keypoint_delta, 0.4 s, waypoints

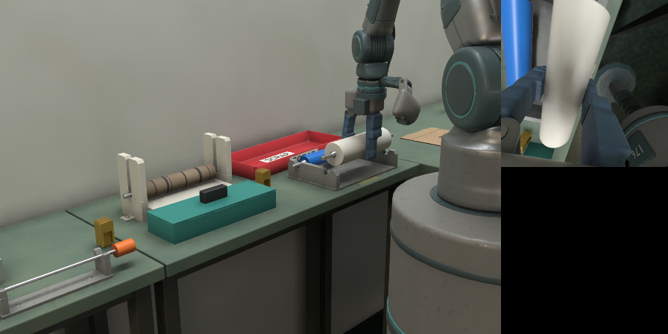R 267 390 1344, 0 100 1, 67 0 -74, 56. Base. Camera 454, -1 30 96, 100 3 0

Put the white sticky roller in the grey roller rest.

R499534499508500491491500510
